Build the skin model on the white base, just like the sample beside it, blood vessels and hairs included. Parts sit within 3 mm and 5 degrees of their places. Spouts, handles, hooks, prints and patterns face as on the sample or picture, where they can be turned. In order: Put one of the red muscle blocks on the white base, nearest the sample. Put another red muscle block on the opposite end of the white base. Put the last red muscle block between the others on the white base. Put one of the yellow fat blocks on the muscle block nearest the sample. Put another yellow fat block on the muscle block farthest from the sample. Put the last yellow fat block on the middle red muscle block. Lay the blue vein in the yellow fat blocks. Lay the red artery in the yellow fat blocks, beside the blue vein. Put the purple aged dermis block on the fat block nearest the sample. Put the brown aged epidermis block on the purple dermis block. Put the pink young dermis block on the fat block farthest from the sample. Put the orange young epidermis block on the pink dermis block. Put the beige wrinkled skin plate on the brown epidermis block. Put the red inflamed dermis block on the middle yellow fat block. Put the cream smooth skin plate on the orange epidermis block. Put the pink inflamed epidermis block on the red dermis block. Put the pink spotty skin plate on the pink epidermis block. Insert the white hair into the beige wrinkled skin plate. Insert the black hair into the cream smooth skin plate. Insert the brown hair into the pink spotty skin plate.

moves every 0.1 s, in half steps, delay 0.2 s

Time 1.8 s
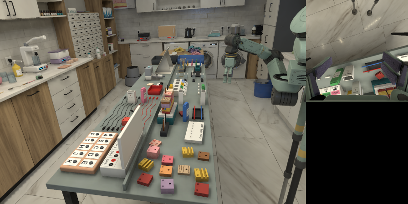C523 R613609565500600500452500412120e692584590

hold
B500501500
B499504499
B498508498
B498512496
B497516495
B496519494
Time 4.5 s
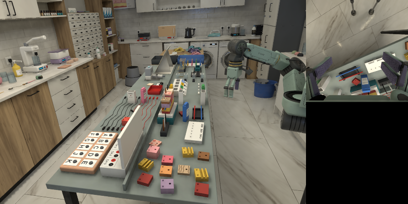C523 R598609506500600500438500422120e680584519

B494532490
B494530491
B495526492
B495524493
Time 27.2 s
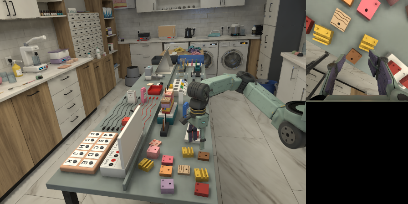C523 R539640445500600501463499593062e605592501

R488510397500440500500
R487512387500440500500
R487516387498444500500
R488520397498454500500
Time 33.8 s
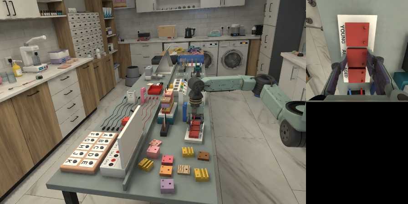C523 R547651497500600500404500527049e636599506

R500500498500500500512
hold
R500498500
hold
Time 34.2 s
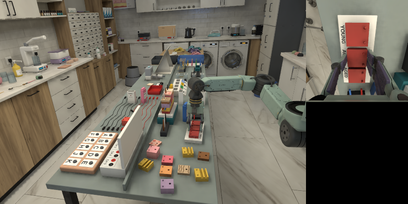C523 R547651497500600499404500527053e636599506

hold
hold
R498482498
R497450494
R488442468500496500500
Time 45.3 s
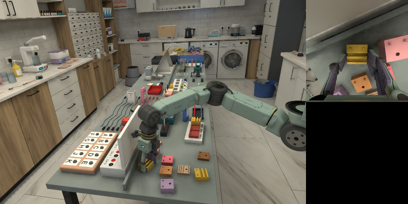C523 R482655431491599505556500583056e565594474

R500500500500500500490
R500500500500500500490
R500500500500500500490
hold
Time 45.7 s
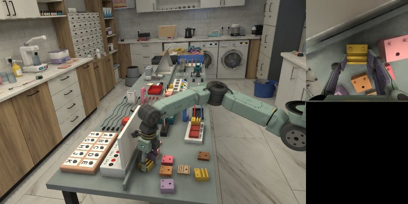C523 R482655431491599505556500583050e565594474

hold
R502484502
R507454507500498500500
R520430517
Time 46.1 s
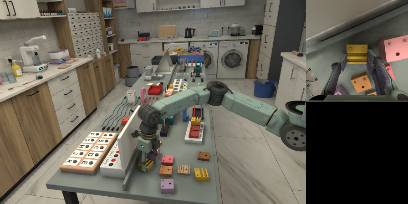C523 R482655431491599505556500583049e565594474

R540420532500496500500
R560438549500492500500
R580470566500490498500
R592498575500488498500
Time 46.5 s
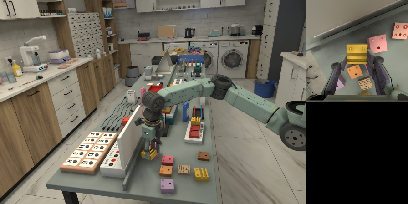C523 R487642434491599505555501584049e570588477

R594506576500486498500
R596506578498484498500
R594506576498484498500e604516553
R598508578500484498500e610522548
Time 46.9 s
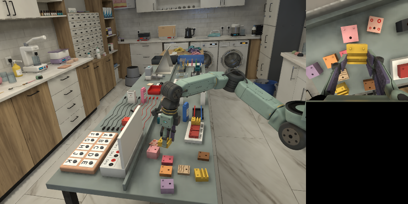C523 R508639451490599505546501589049e590585491

R596508576500484498500
R592506575500484498500
R592508575500486498500
R582508566500490498500
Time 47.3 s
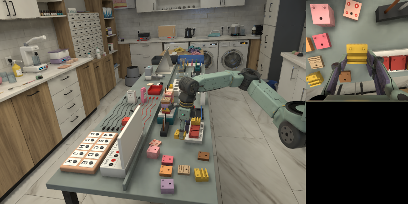C523 R528640468489599503535500594049e614589502

R566510552498494498500
R544508534500496498500
R520504517
hold
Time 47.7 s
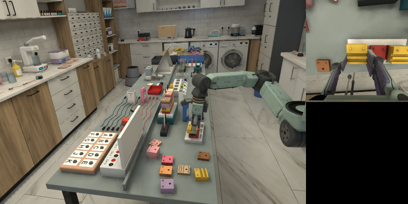C523 R544642481490599502528501596049e635593505

R498500500500500500500
hold
R500504500
R500512498
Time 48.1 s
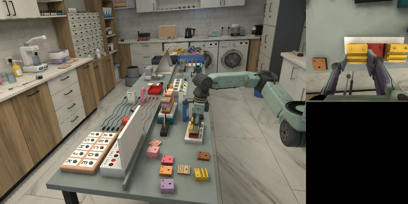C523 R545642482490599503528500596049e638594505

R500516498
R500516500
R500516500
R500518500
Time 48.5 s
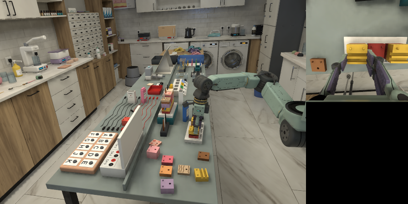C523 R545645482490599503528500596049e638595505

R500518500
hold
R500512500
R500506500
R500504500
R500502500
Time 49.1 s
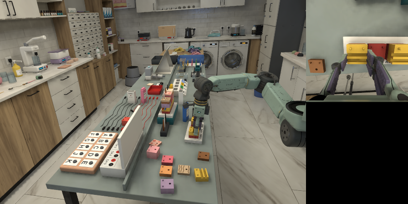C523 R545646482489599503528500596049e638596505

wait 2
R500504498500500500510
R500504498500500500508
R500502500
hold
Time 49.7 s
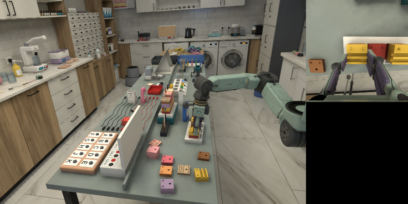C523 R545646482489599503528500596050e638596505

R500482500
R500456498
R497432490500504500500
R495418475500510498500
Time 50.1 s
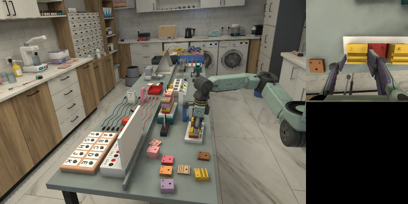C523 R545645482490599503528500596058e638595505

R492438453498518498500
R492482430498530498500
R489514418498540498500e459472490
R489522420499544496500e450494499
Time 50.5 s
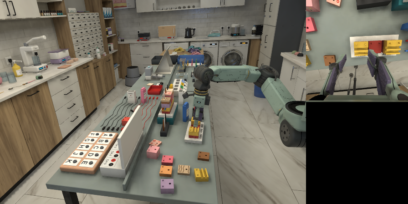C523 R545630477490599503535500594058e635586503

R490522424497546495500e441504500
R492520428496546497500e441514500
R490518428498548498500e442510498
R490518430496548497500e445502492
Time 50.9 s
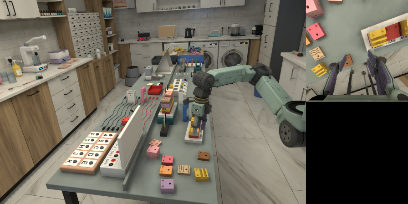C523 R543634460494600505562500578058e624583501

R492518430496546497500e441510492
R492520428496548497500e439506487
R490520430496548499500e443504486
R488520424496548499500e436510483
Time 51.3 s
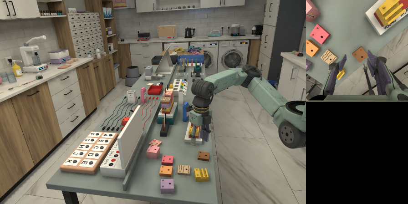C523 R541638444498600504586500552058e611585499

R489522420496546499500e435506477
R489522418496546499500e438492469
R491520420496540499500
R492518430496530499500
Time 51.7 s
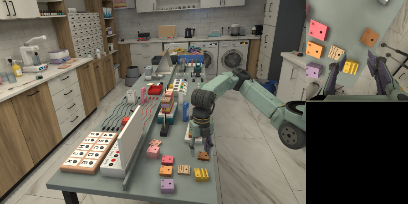C523 R539642428500600502598500519058e597585495

R492512453498518502500
R495506479498508502500
hold
R500500502
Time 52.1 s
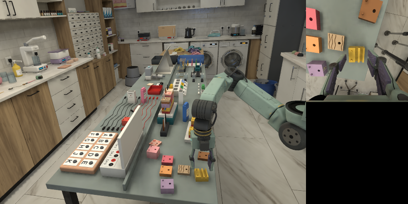C523 R537646413500600501600500496058e587582488

hold
R502510500
R502526502
R500534502
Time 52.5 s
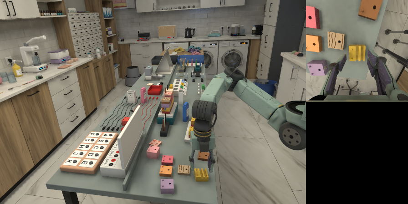C523 R537646413500600500600500495058e587582488

R500530500
R500524500
R500518500
R500512500
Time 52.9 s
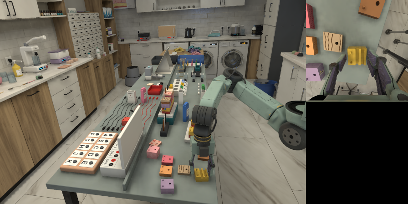C523 R537652413500600500600500496058e586585489

R500506500
hold
hold
hold
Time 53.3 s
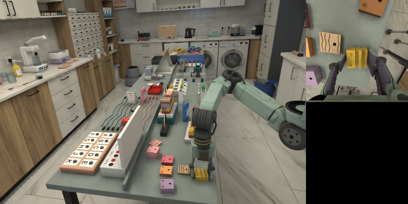C523 R537655413500600500600500496058e585586489

R500500500500500500460
R500500500500500500460
R500500500500500500460
R500500500500500500460
R500500500500500500490
R500500500500500500490
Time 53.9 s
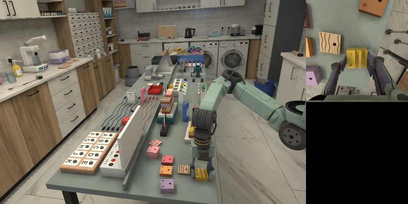C523 R537655413500600500600500496050e585586489

R500500500500500500490
hold
R501486506
R503460521500502500500
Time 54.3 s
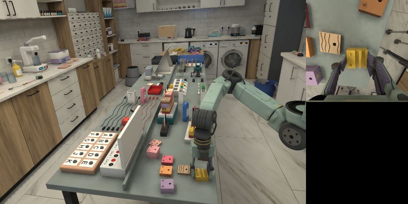C523 R537655413500600500600500496049e585586489

R506444543500504500500
R508440572500504500500e564494531
R511452594500506500500
R513466611500508498500
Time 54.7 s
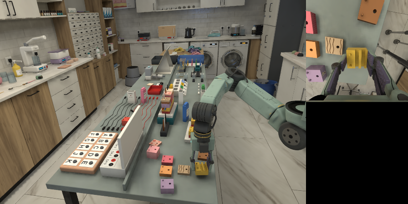C523 R538648418500600500600500494049e591583491

R514474615500510498500
R514476615502510498500
R513476613502510500500e572512520
R513478613502512500500e566516517
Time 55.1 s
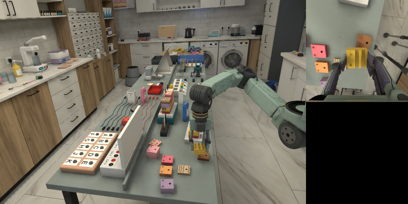C523 R540640440500600499599500489049e609584499

R515478613500512500500
R513478613502510500500
R513478613502510500500
R513478613502510498500
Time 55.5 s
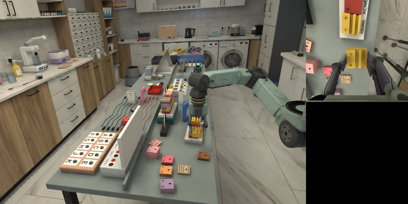C523 R543634465500600499598500480049e624587503

R512494605502508498500
R510526586502506500500
R506552557
R502562529e509540511
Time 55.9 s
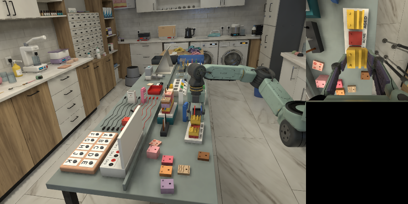C523 R546631489500600499597500474049e633589504

R499548508e503530508
R498522500
hold
R500500498
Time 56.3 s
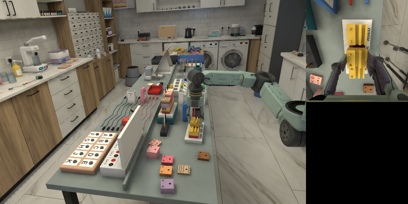C523 R546642497500600500596500473049e635595506

hold
R500504500
R500510500
R500514500
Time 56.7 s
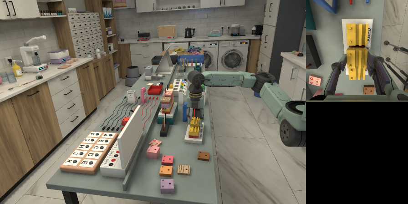C523 R546643497500600500596500473049e635596506

R500516500
R500516500
R500516500
R500518500
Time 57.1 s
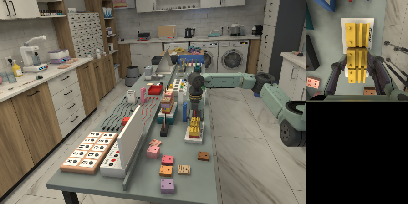C523 R546645497500600500596500473049e635597506

hold
R500510500
R500504500
R500502500
hold
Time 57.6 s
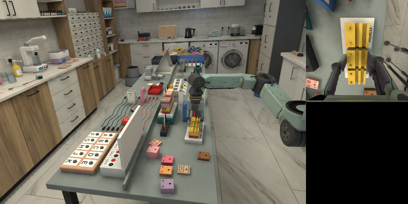C523 R546646497500600500596500472049e636597506

hold
R500502500500500500510
R500502500500500500507
hold
hold
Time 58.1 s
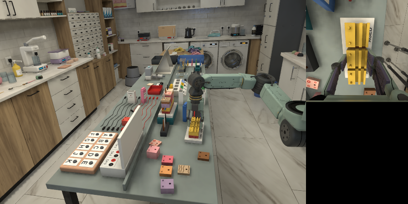C523 R546646497500600500596500472052e636597506

R500480500
R502448502
R509434523
R522446558
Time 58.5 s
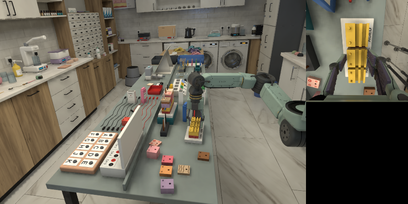C523 R546644497500600500596500472056e636597506

R536476592500498500500
R543508611500496500500
R546528619500494498500e533504496
R546532619500494498500e523502497
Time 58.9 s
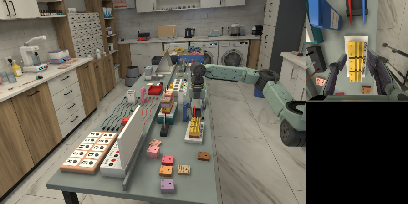C523 R552635511499600500596501474056e639593505

R546530619502494500500e516510500
R544532617e507522505
R542530607502496500500
R533524585
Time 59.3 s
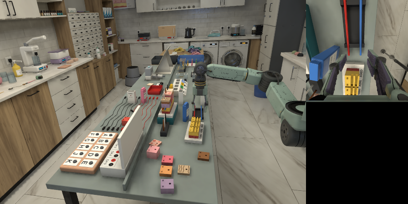C523 R561641537500600499598500478056e644595505

R523516556
R509508525
hold
hold
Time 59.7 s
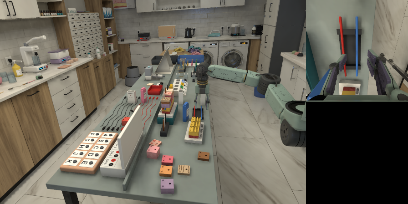C523 R568646553500600499598500479056e643599506

hold
R500518500500498500466
R500534500
R498534500
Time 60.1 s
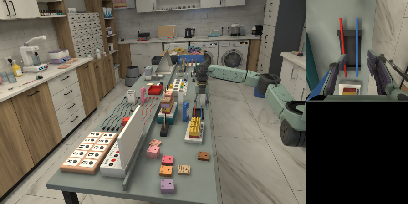C523 R568646553500600500598500479056e643599506

R498524498
R500516498
R500514500
hold
